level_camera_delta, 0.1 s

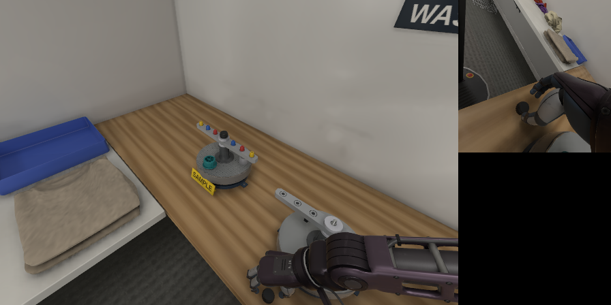R 84 495 153, 0 100 0, -96 0 28, 39, tips 13 14 104, 20 65 106, 5 66 105, -8 34 55, -18 33 50. Base. Camera 538, 0 63 78, 100 0 0

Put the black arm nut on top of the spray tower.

R500504500500500500501t500500500i500499500m500500500r500500500l500500500
